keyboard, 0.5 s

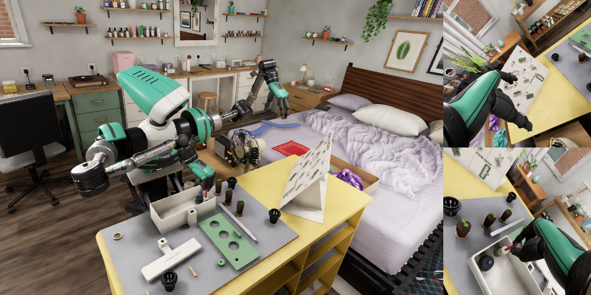R -25 651 834, 4 100 -3, 91 -5 -41, 0, tips 15 38 124, 16 55 126, 6 44 66, -10 42 59, -22 40 53. L 275 415 1131, 0 100 0, -59 0 81, 96, tips 15 12 123, 24 -105 124, 6 -106 125, -10 -40 66, -21 -39 59. Base. Camera 1583, 3 48 88, 100 -6 0

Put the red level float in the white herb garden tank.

R> d1 f11 l1
